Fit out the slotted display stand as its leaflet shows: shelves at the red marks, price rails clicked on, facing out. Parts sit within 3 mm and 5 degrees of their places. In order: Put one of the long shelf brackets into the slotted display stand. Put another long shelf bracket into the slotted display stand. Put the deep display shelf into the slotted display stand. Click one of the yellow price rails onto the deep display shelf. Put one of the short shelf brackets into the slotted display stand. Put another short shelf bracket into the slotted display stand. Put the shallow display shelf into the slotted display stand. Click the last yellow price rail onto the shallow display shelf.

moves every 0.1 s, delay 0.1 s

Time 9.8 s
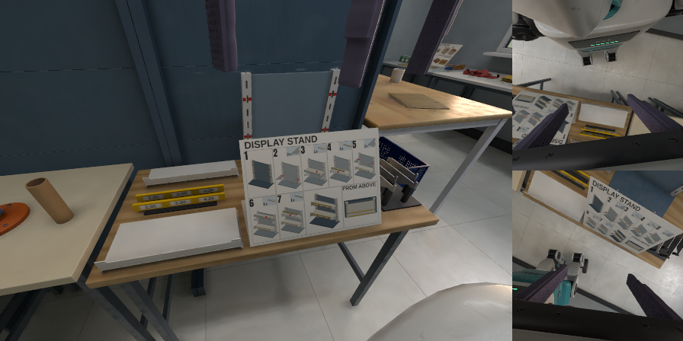C536 R540514319500600500586500552128e594478277 L479507284500600500414500448128e448468221 E469536

hold
R500498500 L500498500
R500492500e500492500 L500492500e500492500
R500484500e500483500 L500484500e500483500
R500478500e500478500 L500478500e500479501
R500474500e498478500 L500474500e502480502
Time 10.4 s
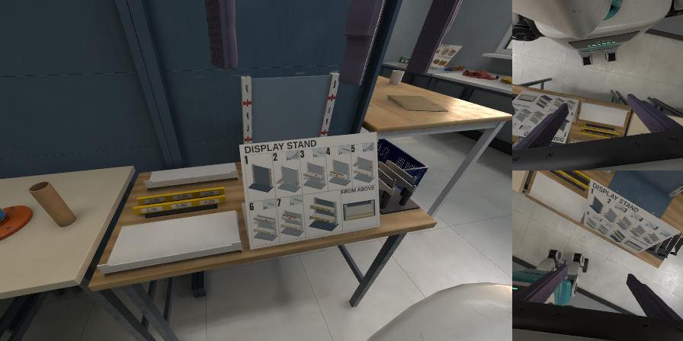C536 R540513319500600500586500552128e594479277 L479506284500600500414500448128e449469221 E469536

R500476500e498479500 L500476500e501480501
R500479500e500480500 L500479500e500480500
R500480500e500480500 L500480500e500480500
R500481500e500480500 L500481500e500480500
R500481500e500480500 L500481500e500480500
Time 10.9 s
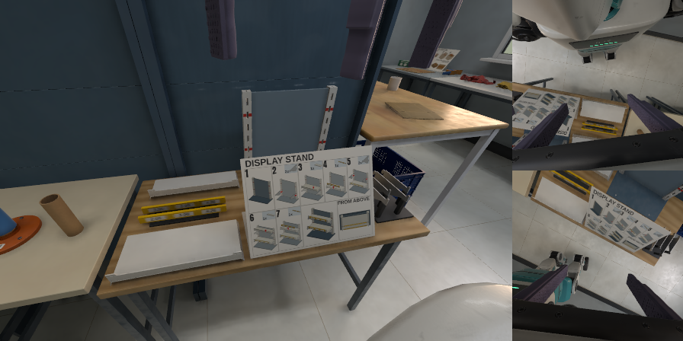C536 R540512319500600500586500552128e593478277 L479505284500600500414500448128e449470222 E469536

R500482500e501481500 L500482500e499480499
R500487500e503482500 L500487500e497479497
L500494500e498487498
hold
hold
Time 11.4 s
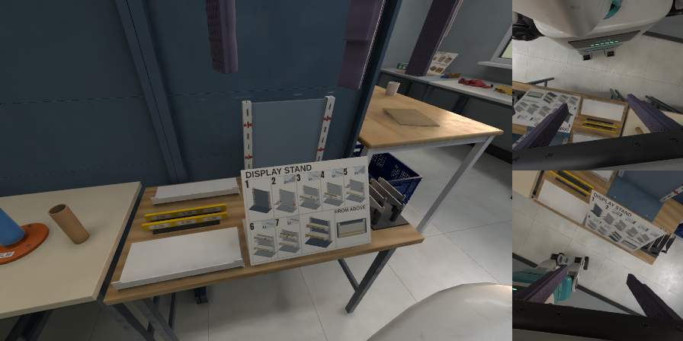C536 R540515319500600500586500552128e594478277 L479507284500600500414500448128e448468221 E469536

hold
hold
L500500500
B500500495
B500500486
B500500476
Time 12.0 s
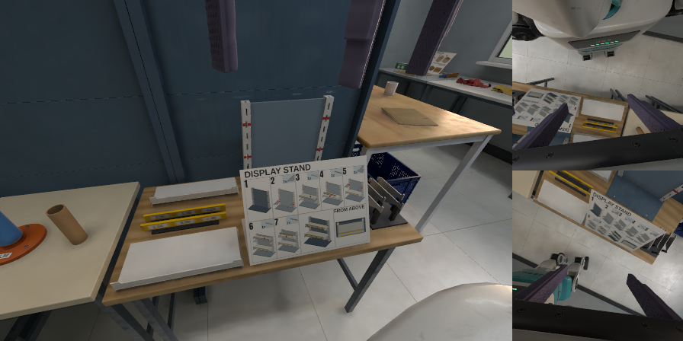C536 R540514319500600500586500552128e594478277 L479507284500600500414500448128e448468221 E469536

B501500466
R501499500 L501500500 B501500457
R501500500 B501500449
B500500442
B500500436
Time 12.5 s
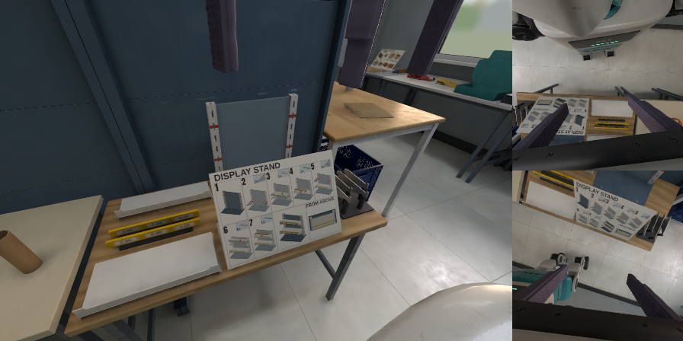C536 R540514319500600500586500552128e594478277 L479507284500600500414500448128e449468221 E469536

B501500431
B501500426
L500500501 B501500423
B501500422
R501499499 B501500421
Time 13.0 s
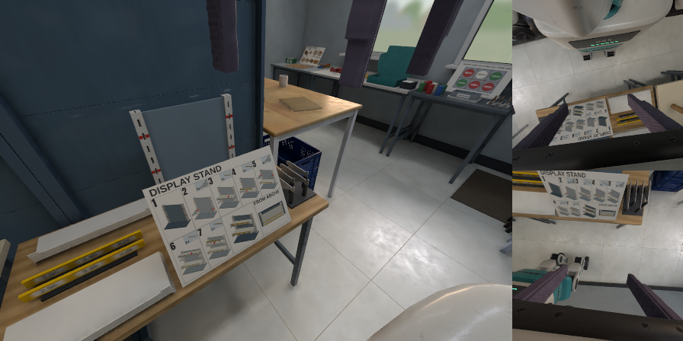C536 R540514319500600500586500552128e593478279 L479507284500600500414500448128e448468219 E469536

B501500422
B501500424
R500500500 B501500428
B501500432
B501500438
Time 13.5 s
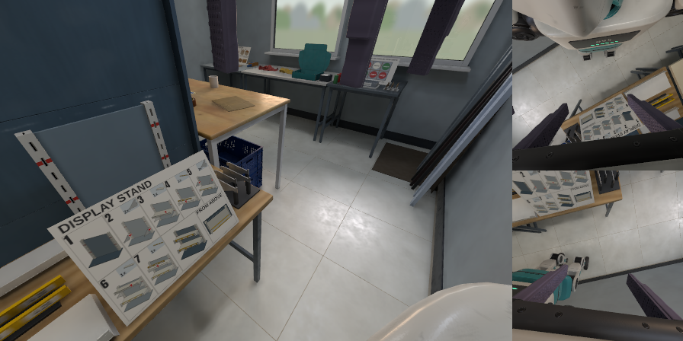C536 R541514319500600500586500552128e595478277 L479507284500600500414500448128e449468221 E469536

B501500444
B501500452
R499500500 B500500461
B500500470
B500500479
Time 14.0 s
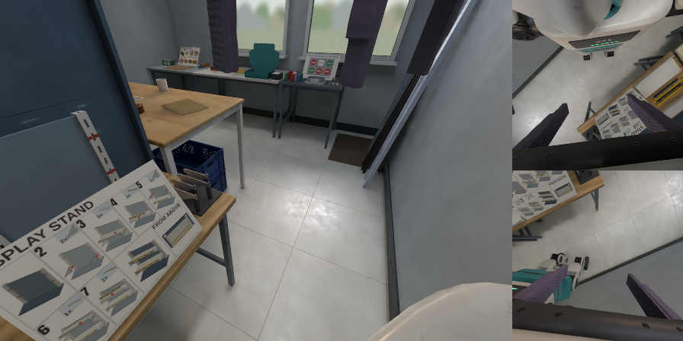C536 R540514319500600500586500552128e594478278 L479507284500600500414500448128e448468221 E469536

B501500489
R499500501 L499500500 B504500496
B513500496
B525500492
B538499487
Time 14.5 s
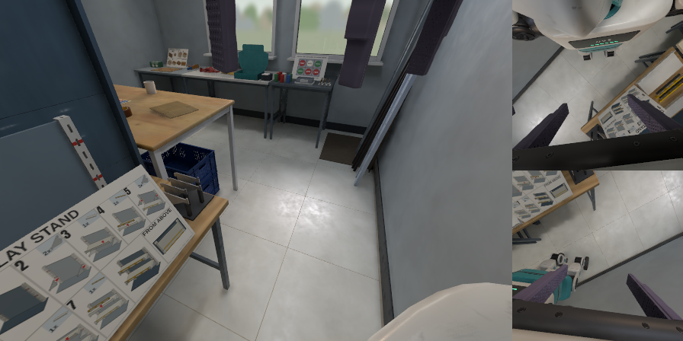C535 R540514319500600500586500552128e594478277 L479507284500600500414500448128e449468221 E469536

L498501503 B549499484
B557499481
B560499480
B561499480
L501500500 B558499481
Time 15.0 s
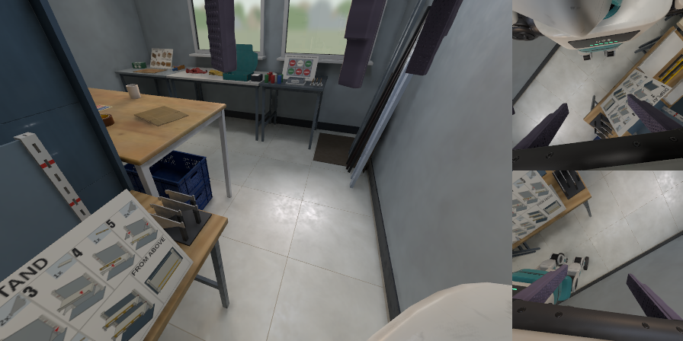C536 R540514319500600500586500552128e594478277 L479507284500600500414500448128e448468221 E469536

B552499482
B542499485
B531500489
B519500494
B507500499
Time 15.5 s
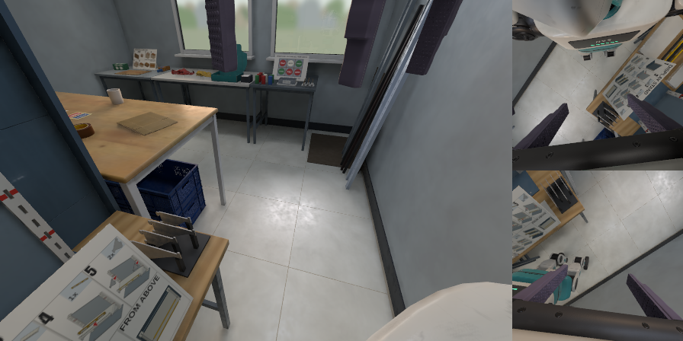C536 R540514319500600500586500552128e595478276 L479507284500600500414500448128e449468220 E469536

B501500508
B501500519
B504500531
R497501502 B507500542
L498500501 B509500551
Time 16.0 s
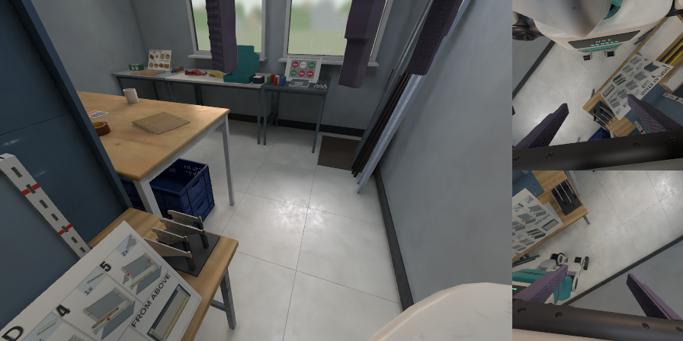C536 R540514319500600500586500552128e594478277 L479507284500600500414500448128e448468221 E469536

B511501559
L499500499 B511501566
B512501572
R499500500 B512501575
B512501576
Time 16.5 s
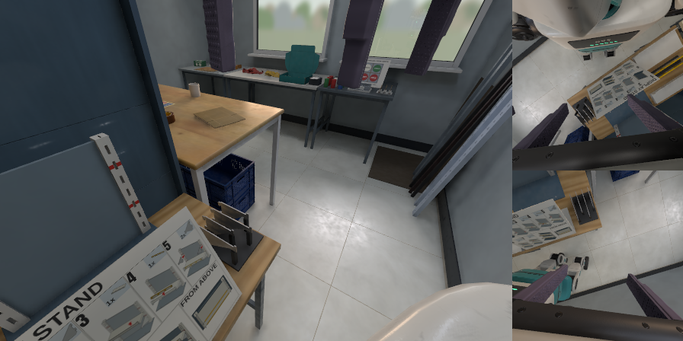C536 R540514319500600500586500552128e596477274 L478507284500600500414500448128e449468222 E469536

B512500575
B512500573
B511501569
B510501563
B509501555
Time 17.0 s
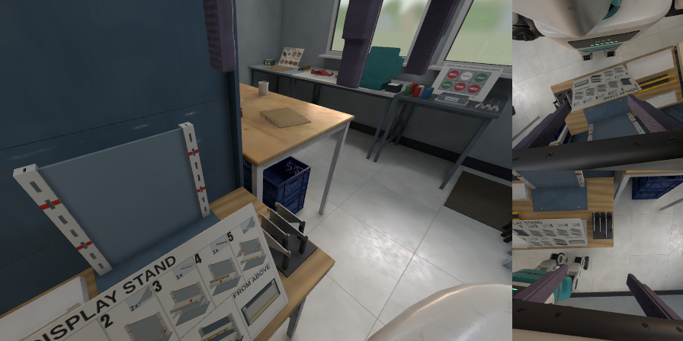C536 R540514319500600500586500552128e596477274 L478507284500600500414500448128e448468222 E469536

B507500546
B505500536
R502500500 L502500500 B504500524
B502500513
R501500499
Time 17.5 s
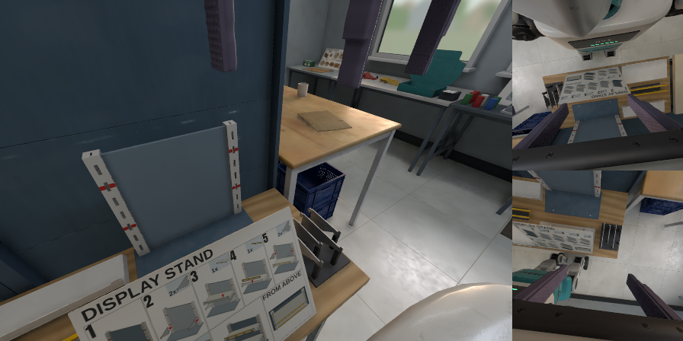C536 R540514319500600500586500552128e594477277 L479507284500600500414500448128e448468221 E469536

hold
hold
hold
R500500501
hold
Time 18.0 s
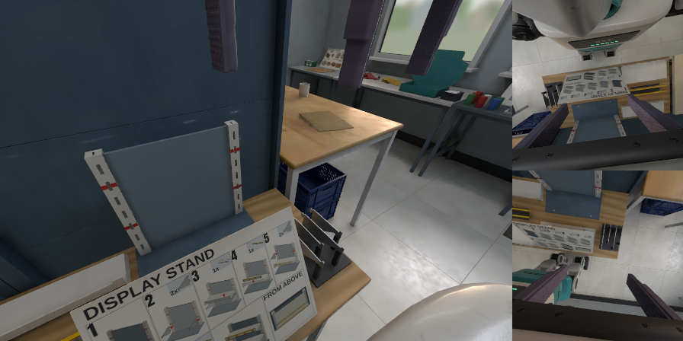C536 R540514319500600500586500552128e594478277 L479507284500600500414500448128e448468221 E469536

hold
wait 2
R502500501
R506501502501502501500
R511501503501504501500
R517502505501505502500e511506494
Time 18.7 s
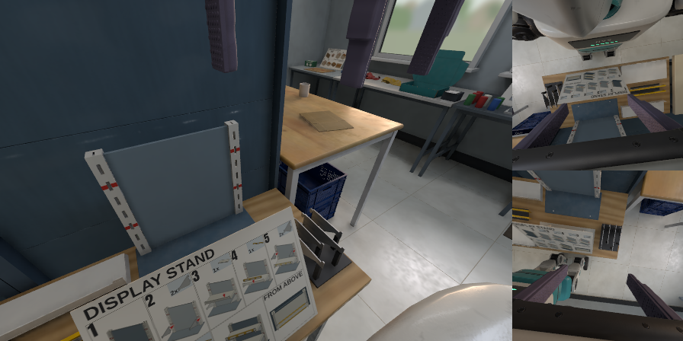C536 R541514320500600500586500551128e595478277 L479507284500600500414500448128e448468221 E469536

R522504507502506502500e515508492
R527506508502507503500e520512492
R531509509501509504500e522516492
R534513509501510504500e524520492
R536517509501509504500e525523492
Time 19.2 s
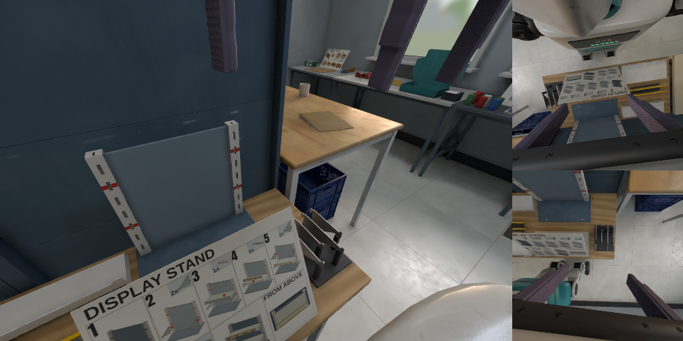C536 R554517324494600503592504539128e605484273 L479507284500600500414500448128e448468221 E469536

R535522509501509504500e526527493
R533527509500509504500e525530496
R530531508499508505500e523533498
R525535509498506505500e521535501
R518538509498504504500e518537506
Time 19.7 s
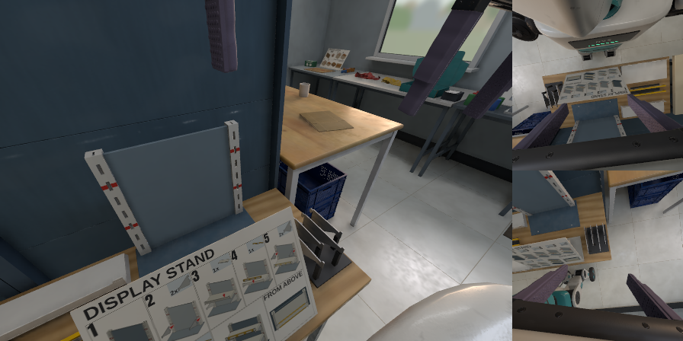C536 R573530329485599506596514523128e619501270 L479507284500600500414500448128e448468221 E469536

R511540510498502503500e515538510
R503541510498500502500e511537513
R496540511498498502500e506535518
R489538511499497501500e503534520
R483534511500495500500e499531523
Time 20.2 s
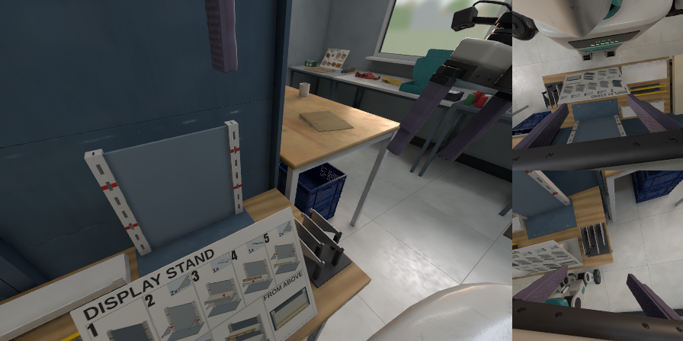C536 R577553334477597502596522520128e627522276 L479507284500600500414500448128e448468221 E469536

R479529512501494499500e495527526
R476525512502493498500e493523526
R474521511503492497500e491517526
R473516510504492496500e489512525
R474512510505492496500e489507523
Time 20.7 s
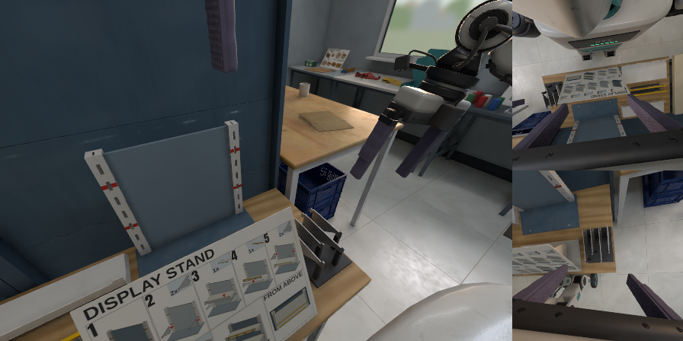C536 R567567340479598501593520530128e624536290 L479507284500600500414500448128e448468221 E469536

R476509509505492496500e489505521
R478506508506493496500
R480503507506494496500
R483502506505494496500e489500515
R487501505504495497500e492495510 Le499498499
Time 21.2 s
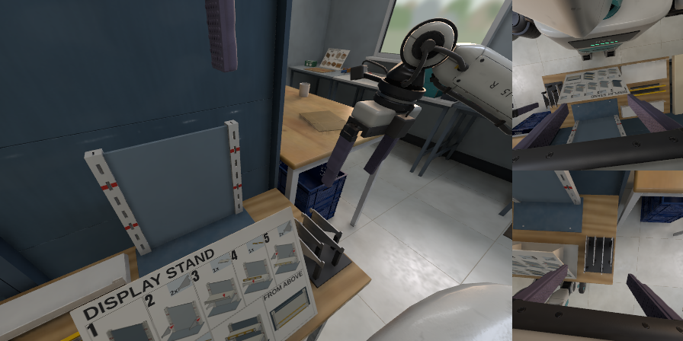C536 R552573345487599509589507546128e617539301 L479507284500600500414500448128e448468221 E469536

R490500504504496498500
R492498503504497498500
R495500502
hold
R500500500
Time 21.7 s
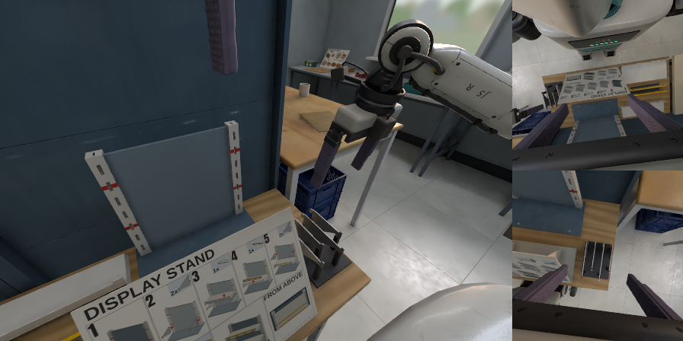C536 R547573347491599515585500552128e614538306 L479507284500600500414500448128e448468221 E469536

hold
hold
R500500500500500500460 L488511497500494499460e481501495
R500500500500500500460 L476522493499488497460e460502491
R499499500500500500460 L468527491499485495460e449506490
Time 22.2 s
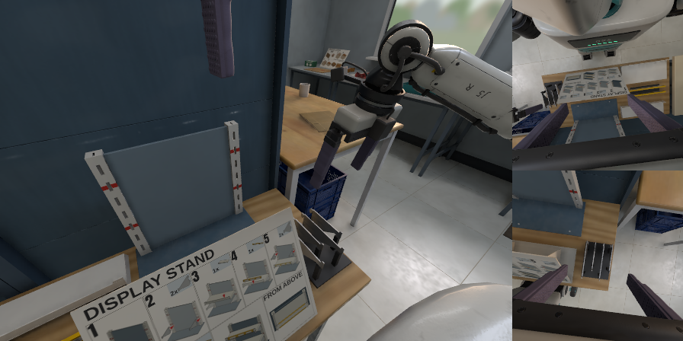C536 R547573347491598515586500552128e613538306 L478508284500600500415500447128e445468220 E469536

L465529491499483495500e450508487
R500500500500500500460 L465531490499482496500e453511486
R500500500500500500460 L465531490499482496460e456513485
R500500500500500500460 L465531490499482496460e457517485
R499502499500500499470 L464531490498482496460e460519485
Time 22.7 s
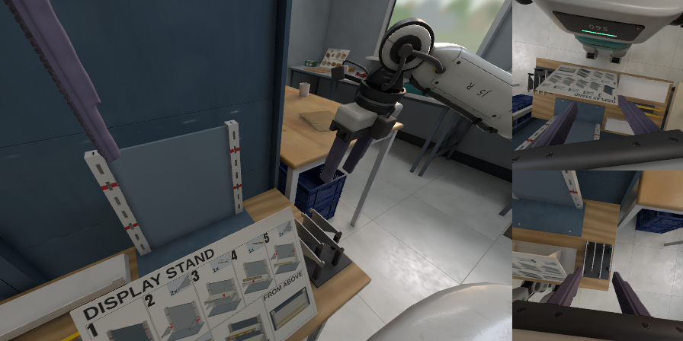C536 R547573347491598515586501552054e613538306 L458526278509600500439506421088e418473212 E469536

R498513496501500500500 L465531491498483496460
R495526492 L465531491499483496460e467521481
R493536488501500501500 L465531490499482496460e466525481
R492542486502499501500 L464531491499482496470
R492544486 L464531491499482496500e473526479
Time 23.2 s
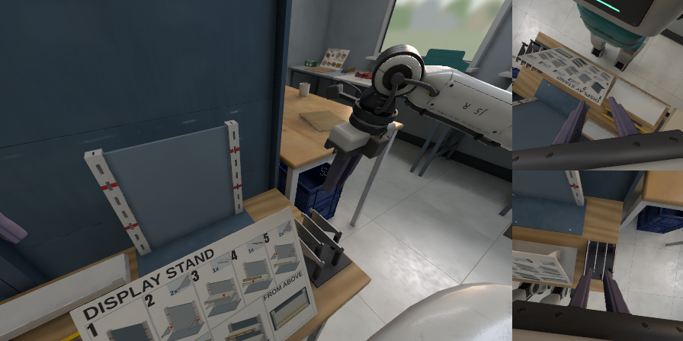C536 R545581345490598516586500552024e616539302 L441541273517599502466508406049e397485202 E469536

R492544487502500501500 L465531491499483497500e474530480
R491544487 L465531491498483497500e477531479
R491544487501500502500 L464531491498482496500e479534479
R493543490502499502500 L464531492499482496500e482533478
R495541492 L464531492499482496500e486530477
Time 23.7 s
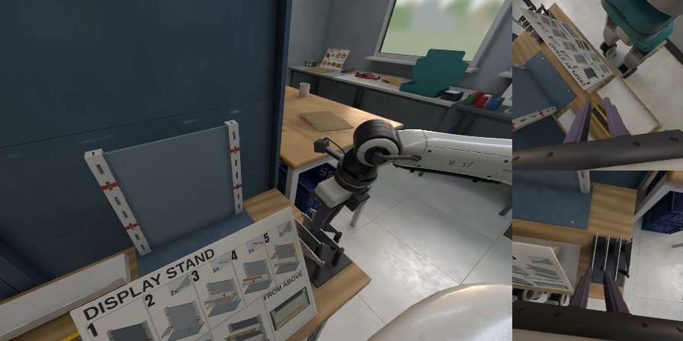C536 R540608337489598519585500552024e619541299 L419561267524597507504506400028e384502190 E469536

R496534495 L465531491499482496500e488533478
R498524498 L465531491499483496500e490535479
R500512499 L464531491499483497500e493533481
L465530492499483497500
L471525493499485497500
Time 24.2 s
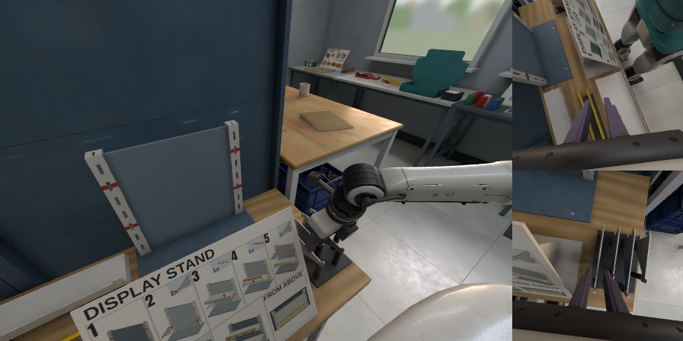C536 R538624334488597520585500553024e618542301 L401577263529595514534503406028e378521178 E469536

L479518495499489498500
L488509498
hold
L500500500
hold
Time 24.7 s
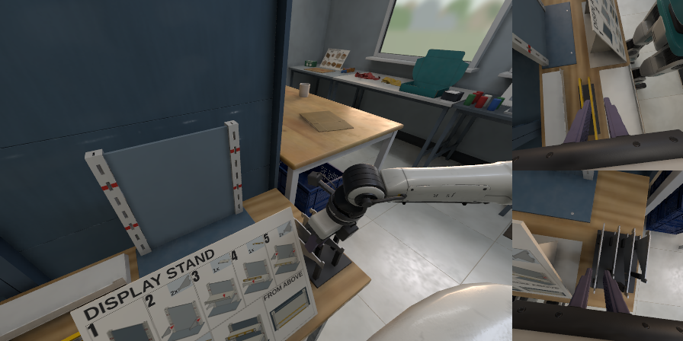C536 R539624334488597520585500553024e618542301 L389587260529594518552500415028e377527173 E469536

E502501
E519509
E548524
E579539
E597549
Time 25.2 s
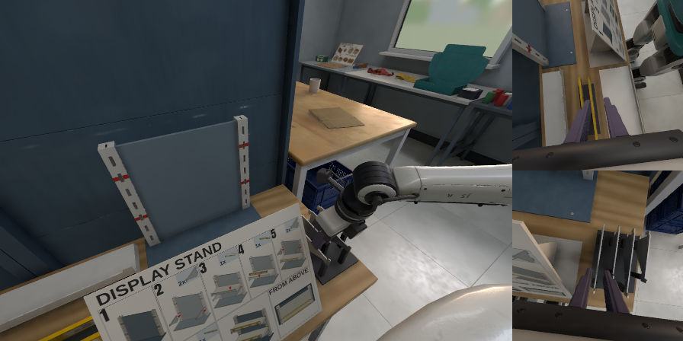C538 R546623332489597521589500546024e623542292 L392586268530594516545500411028e373526183 E474538

E596548
E573537
L500500500500499500500
hold
L500500500500500500500
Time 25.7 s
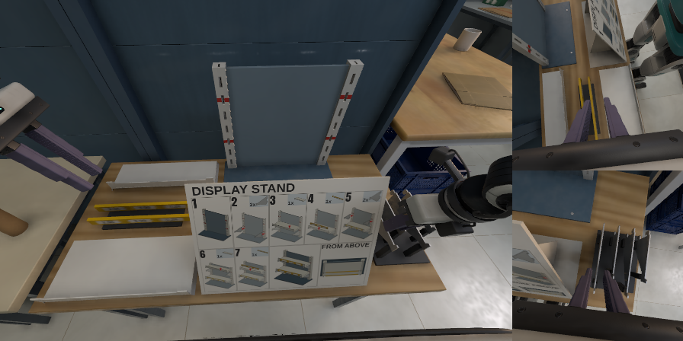C550 R586619305499597524600500504024e638537236 L419581313534594501504500400028e366522243 E499550

hold
hold
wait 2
R499509501501500500500
R499519502501501500500
R500524501
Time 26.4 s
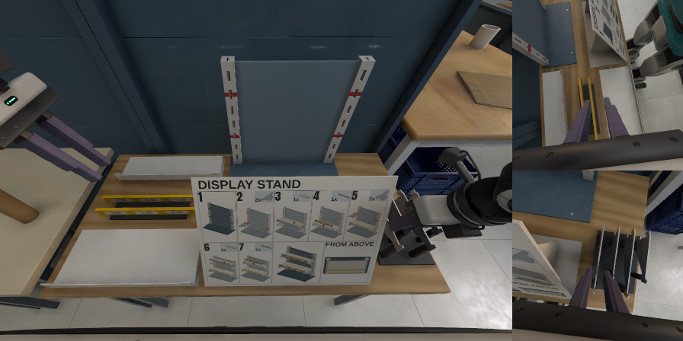C551 R587620303500597524600500502024e638537234 L421581315534594501502500400028e366521246 E500551

R500525501
R499523500
R499518501
R500510500
hold
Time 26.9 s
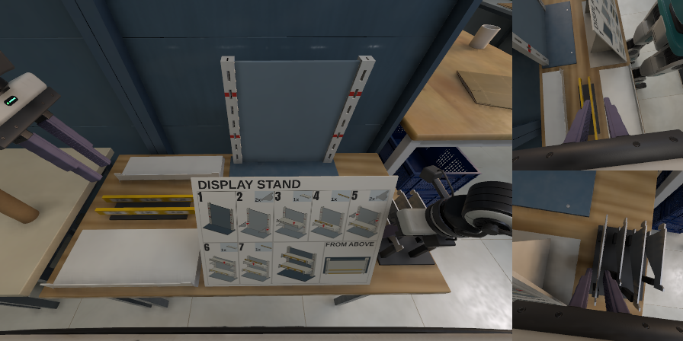C551 R587633304500597524600500502024e637541238 L421581315534594501502500400028e366521246 E500551

hold
R500499500500500500476
hold
hold
hold
hold
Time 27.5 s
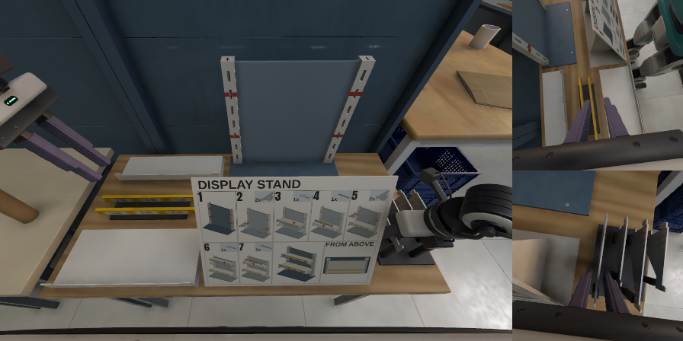C551 R587633304500597524600500501023e637541238 L421581315534594501502500400028e366521246 E500551

hold
hold
hold
R500488501
R500475501
R500463503
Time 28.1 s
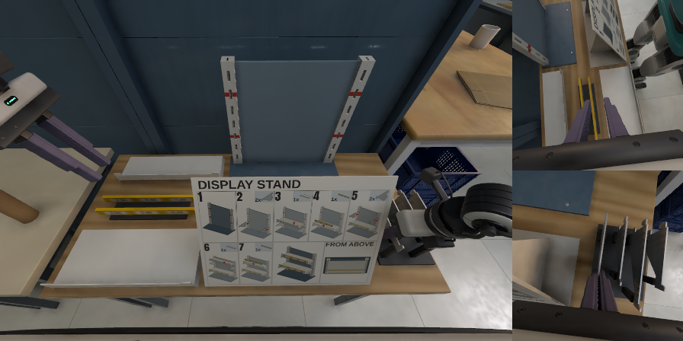C551 R587633303500597524600500501002e637540238 L421581315534594501502500400028e366521246 E500551

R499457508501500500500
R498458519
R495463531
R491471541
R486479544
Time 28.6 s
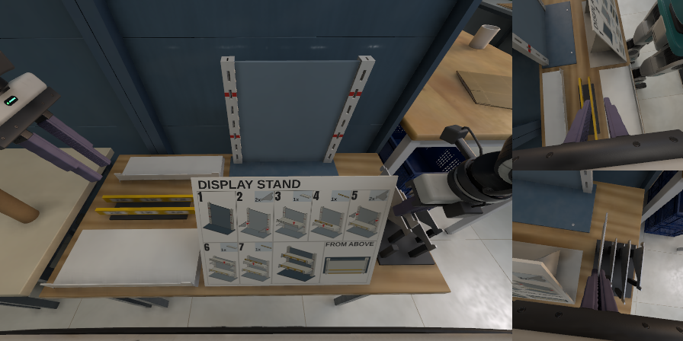C551 R586610312500597524600500501002e637538241 L421581315534594501502500400028e366521246 E500551

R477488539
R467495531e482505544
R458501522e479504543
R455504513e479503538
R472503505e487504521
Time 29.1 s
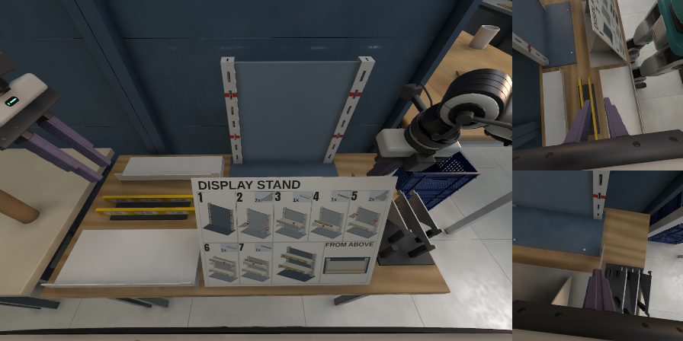C551 R573604330500597524600500501000e628542265 L421581315534594501502500400028e366522246 E500551

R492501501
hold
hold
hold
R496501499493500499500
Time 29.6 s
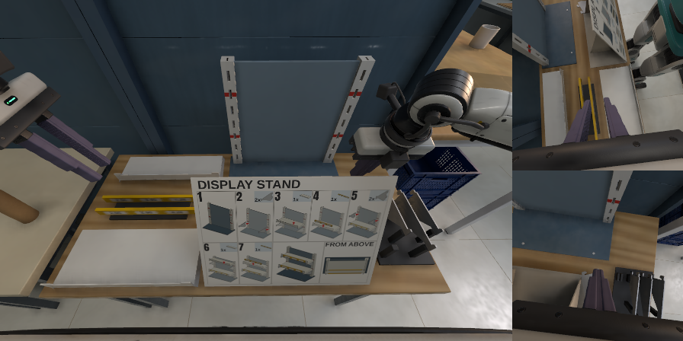C551 R563605332500597525600500501000e624542271 L421581315534594501502500400028e366521246 E500551

R493502497486501498500
R492502497484501498500
R492502497484500498500
R492501497484500498500
R492501497485504498500
